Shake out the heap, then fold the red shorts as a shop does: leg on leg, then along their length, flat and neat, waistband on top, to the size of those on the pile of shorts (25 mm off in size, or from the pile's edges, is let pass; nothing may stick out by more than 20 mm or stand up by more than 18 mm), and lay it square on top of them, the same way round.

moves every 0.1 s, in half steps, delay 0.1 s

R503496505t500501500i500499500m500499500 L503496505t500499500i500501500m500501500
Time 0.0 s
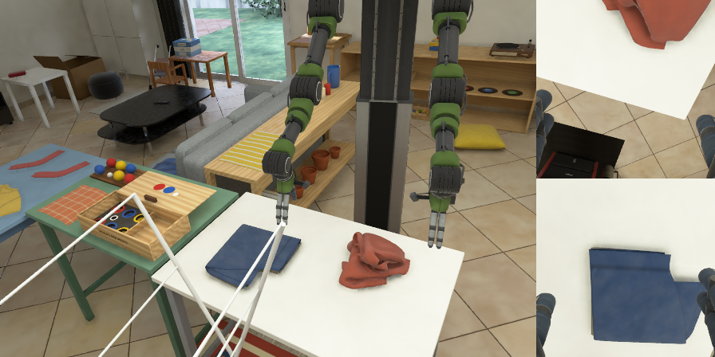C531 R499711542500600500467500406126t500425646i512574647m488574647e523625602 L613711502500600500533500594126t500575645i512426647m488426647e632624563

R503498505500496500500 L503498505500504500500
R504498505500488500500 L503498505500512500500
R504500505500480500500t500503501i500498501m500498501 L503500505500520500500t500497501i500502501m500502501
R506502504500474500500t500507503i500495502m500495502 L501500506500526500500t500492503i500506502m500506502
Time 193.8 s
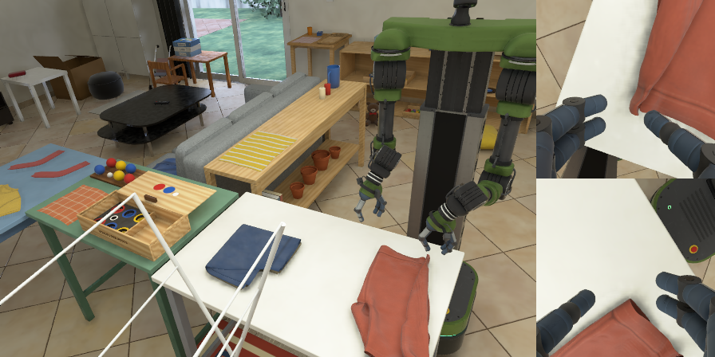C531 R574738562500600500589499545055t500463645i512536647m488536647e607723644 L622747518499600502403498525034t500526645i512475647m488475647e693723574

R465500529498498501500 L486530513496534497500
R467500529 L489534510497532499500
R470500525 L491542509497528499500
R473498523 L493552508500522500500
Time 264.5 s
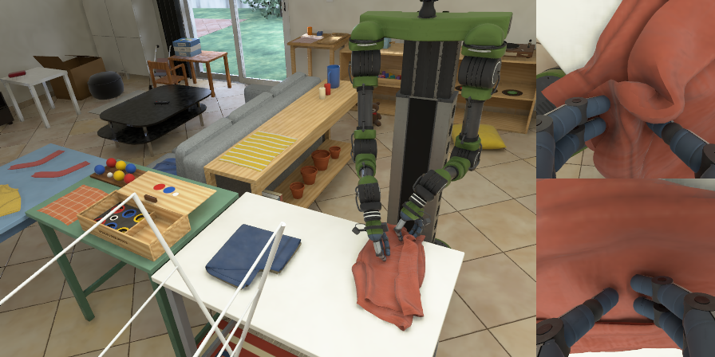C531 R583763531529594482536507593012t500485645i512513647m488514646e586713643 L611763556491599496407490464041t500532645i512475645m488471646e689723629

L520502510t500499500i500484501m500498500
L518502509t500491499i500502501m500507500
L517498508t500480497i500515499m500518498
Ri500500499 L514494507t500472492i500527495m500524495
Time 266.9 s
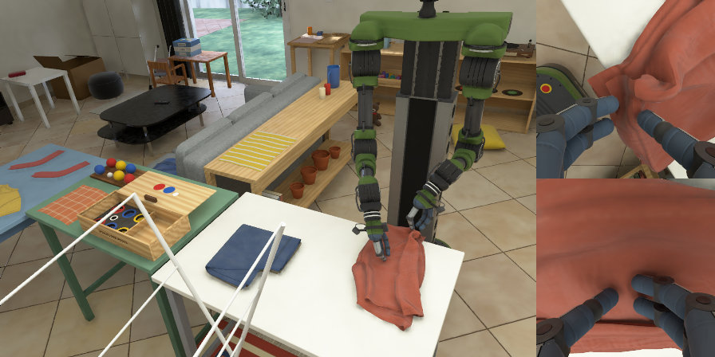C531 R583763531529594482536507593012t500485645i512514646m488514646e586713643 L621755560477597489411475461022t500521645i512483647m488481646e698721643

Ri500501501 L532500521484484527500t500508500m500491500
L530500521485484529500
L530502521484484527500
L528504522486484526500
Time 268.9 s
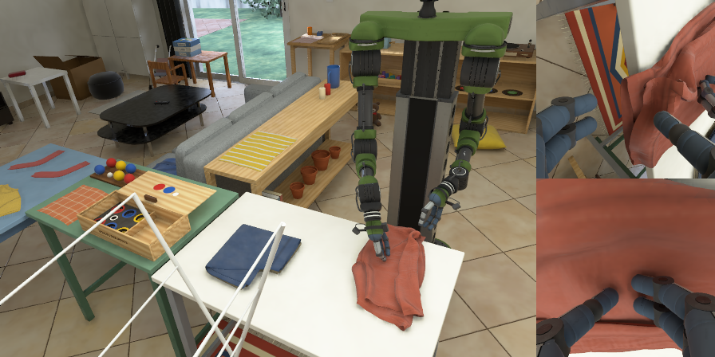C531 R583763531529594482536507593012t500485645i512514647m488514646e586713643 L632760568447574459441433455051t500535645i512466647m488466646e711707672

L499508503493500508500
L498508501492500511500
L498510501492498511500
L498510501493498512500
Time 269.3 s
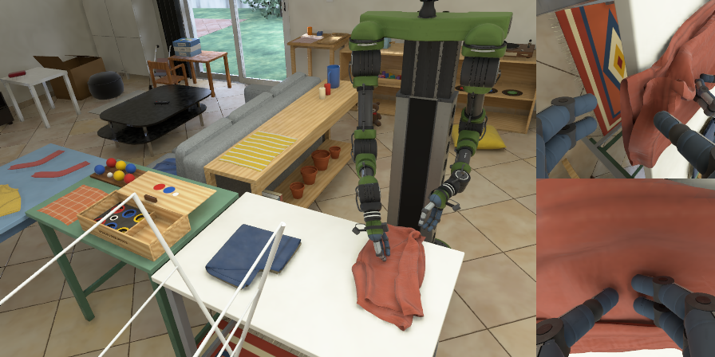C531 R583763531529594482536507593012t500485645i512514647m488514646e586713643 L631761568444571456444429457051t500535645i512466647m488466646e711707672

L498510501490498511500
L500512500490498511500
L499512498490498511500
L496514497490498511500
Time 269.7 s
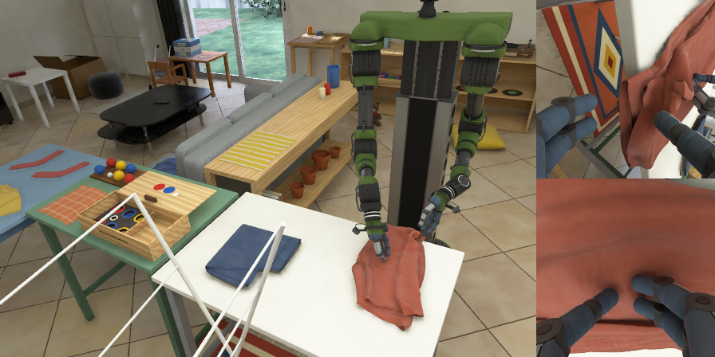C531 R583763531529594482536507593012t500485645i512514647m488514646e586713643 L631763568440565453449424460051t500535645i512466647m488466646e711707672

L494516496491498513500
L490516493491498513500
L489516490490498511500
L486514484492498511500
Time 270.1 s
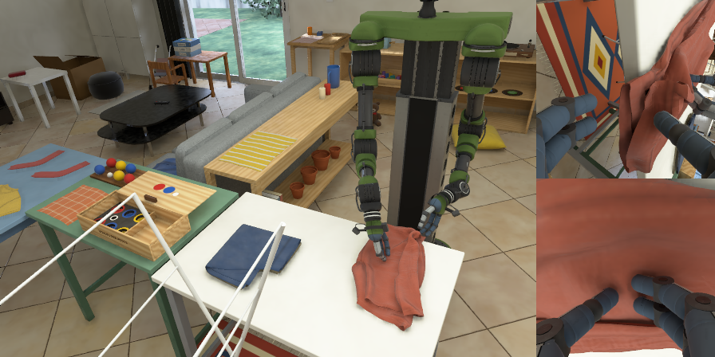C531 R583763531529594482536507593012t500485645i512514647m488514646e586713643 L630766567436557448455418464051t500535645i512466647m488466646e710709669

L485514483493498508500
L481510478
L477506475
L478506477
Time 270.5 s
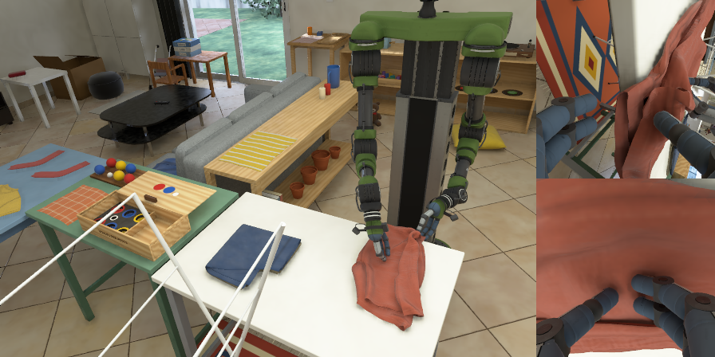C531 R583763531529594482536507593012t500485645i512514647m488514646e586713643 L627768563435554446458416466051t500535645i512466647m488466646e709711665

L479508479
L485514483
L487516486
L492514493
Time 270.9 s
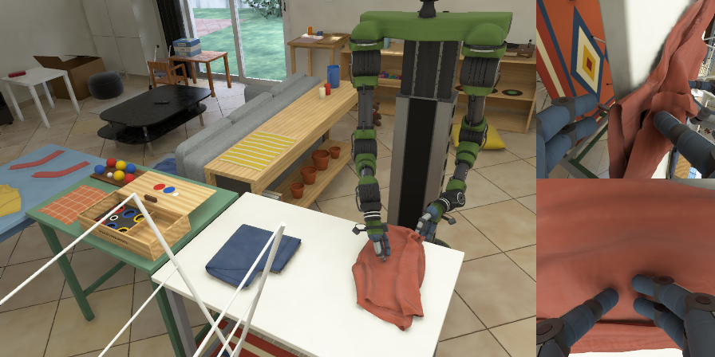C531 R583763531529594482536507593012t500485645i512514647m488514646e586713643 L624769560435553446459415466051t500535645i512466647m488466646e708713661

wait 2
L500500500
hold
Lt500501501
hold
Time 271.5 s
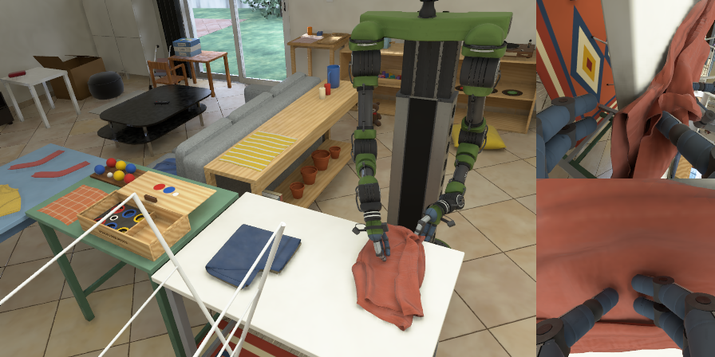C531 R583763531529594482536507593012t500485645i512514647m488514646e586713643 L624770560435553446458415466052t500535645i512466647m488466646e707714660

L501500502
L501504502499500503500
hold
L504504503
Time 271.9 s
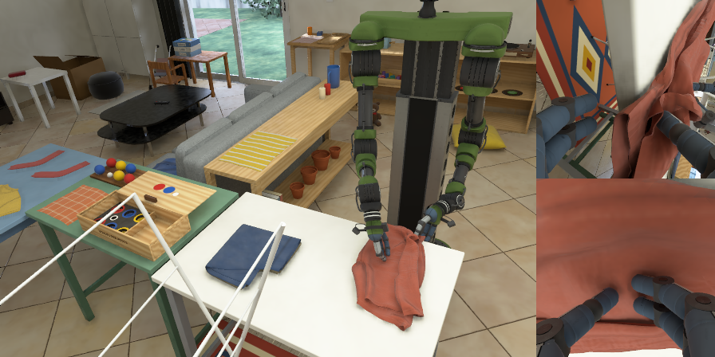C531 R583763531529594482536507593012t500485645i512514647m488514646e586713643 L624771560435553446459415466053t500536646i512466647m488466646e707714660

L506502504
Ri500502502 L509502505t500499499
L511502506
L514500507
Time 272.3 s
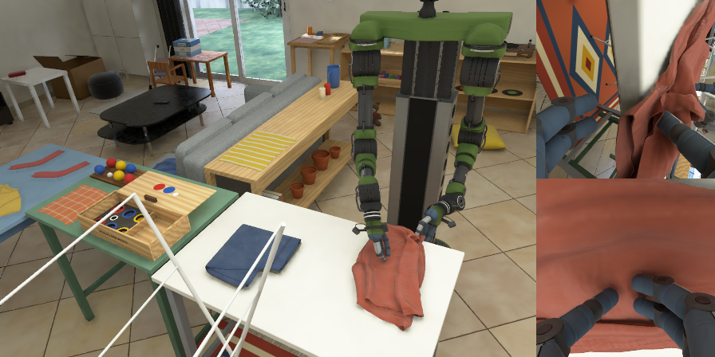C531 R583763531529594482536507593012t500485645i512514647m488514646e586713643 L625771560434553446459415467052t500536645i512466647m488466646e706714660

L514500507
R499502503i500503501 L514500507t500499500
L514500507
Ri500503500 L514500507
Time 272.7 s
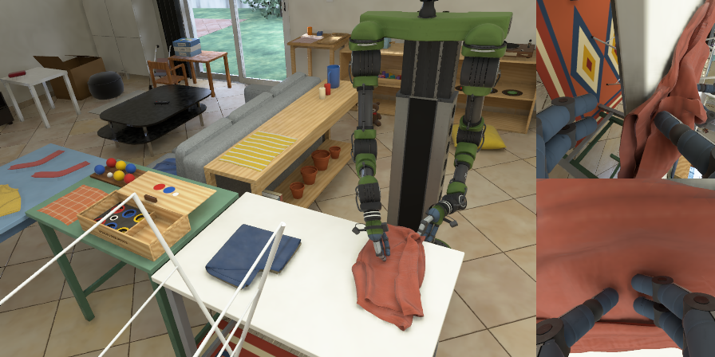C531 R583763531529594482536507593012t500485645i512514647m488514646e586713643 L627772561434553446460415467052t500535645i512466647m488466646e705713662

R501502502 L512500507
L512500507
L510502507
Ri500502501 L510502507
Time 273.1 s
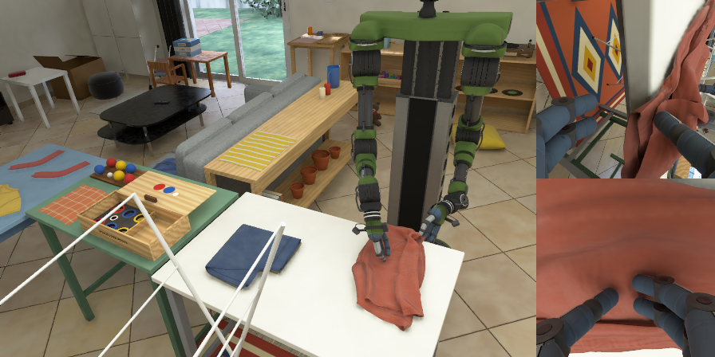C531 R583763531529594482536507593012t500485645i512514646m488514646e586713643 L629772562434553446459415467052t500535645i512466647m488466646e704713664

hold
L506500504
hold
hold
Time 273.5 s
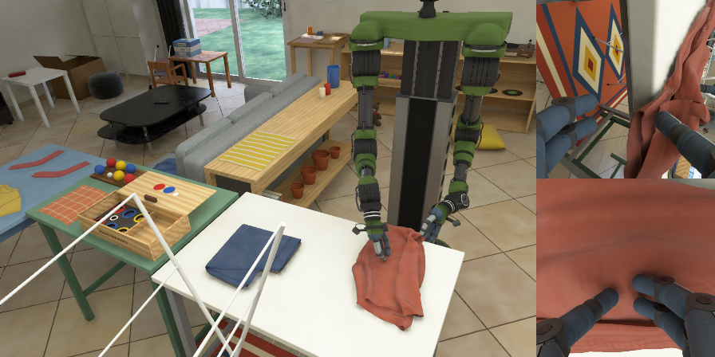C531 R583763531529594482536507593012t500485645i512514646m488514646e586713643 L630772562434553446460415467052t500535645i512466647m488466646e704712665

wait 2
R499504503
R499506503
Ri500501501
R501506502
R501508502
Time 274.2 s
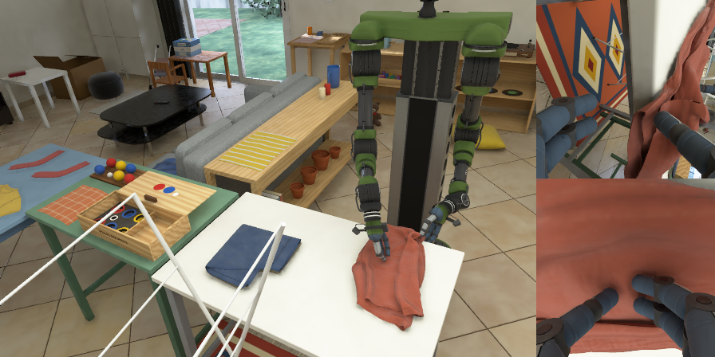C531 R583763531529594482536507593012t500485645i512514646m488514646e586713643 L630772562434553446459415467052t500535645i512466647m488466646e704712665

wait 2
L498494501
L496490502500498500500
L494486501
L492484502t500501500
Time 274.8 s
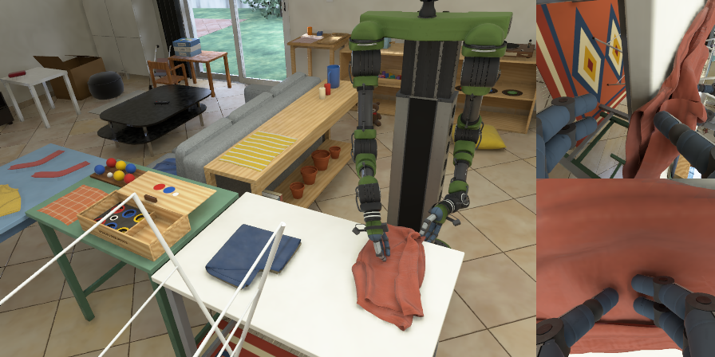C531 R583763531529594482536507593012t500485645i512514646m488514646e586713643 L629771562435553446460415466051t500535645i512466647m488466646e705712665

L491486500
Ri500502502 L490488498
L488490497
L484492494
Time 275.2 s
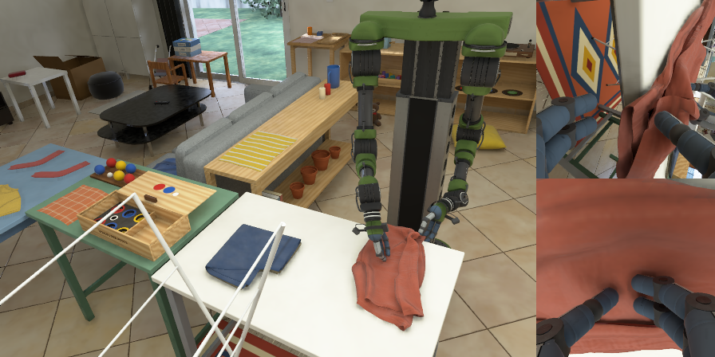C531 R583763531529594482536507593012t500485645i512514646m488514646e586713643 L628769562435553445460415466052t500535645i512466647m488466646e706712665

L481494491
L479496488
L480498485
R499508503500500500500 L481500487
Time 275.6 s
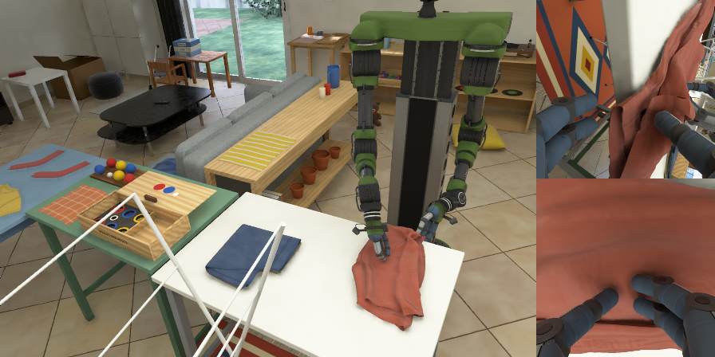C531 R583763531529594482536507593012t500485645i512514647m488514646e586713643 L625768560435552445460415466052t500535645i512466647m488466646e708713662

L482504486
L485508487
L489510490
L492510493
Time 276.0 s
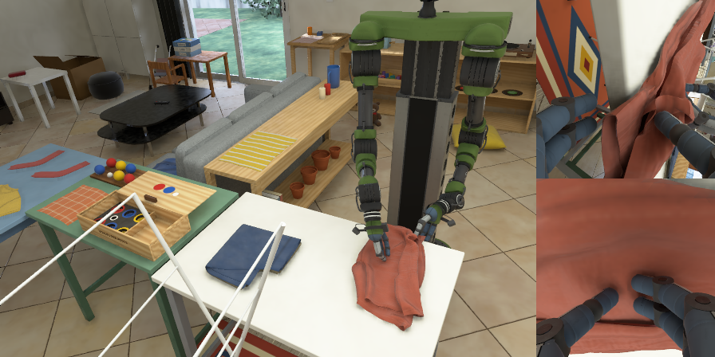C531 R583763531529594482536507593012t500485645i512514647m488514646e586713643 L623769558435552445460415466052t500535645i512466647m488466646e707714659

L496512495
Ri500503501 L497512499
L499510498
hold
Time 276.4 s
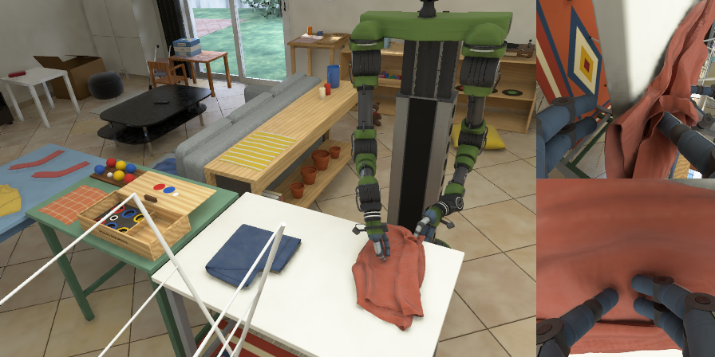C531 R583763531529594482536507593012t500485645i512514646m488514646e586713643 L622771558435552445460415466052t500535645i512466647m488466646e706715658

L500502500t500499500
hold
Lt500499501
hold
Ri500502502
hold
L498500501
hold
Ri500503502 Lt500500499
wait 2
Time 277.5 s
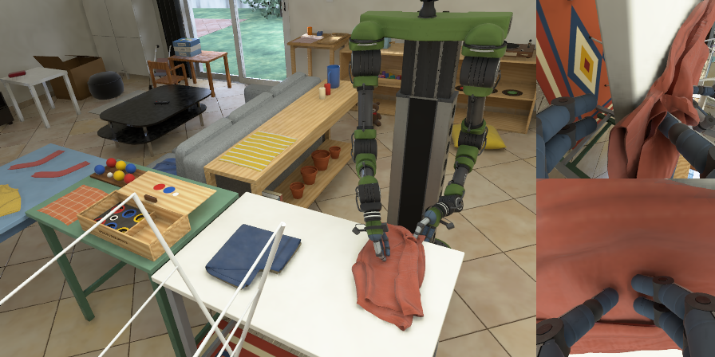C531 R583763531529594482536507593012t500485645i512514647m488514646e586713643 L622771557435552445460415466052t500535646i512466647m488466646e706715657

hold
hold
L498502501
hold
hold
L500500500
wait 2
L501500502
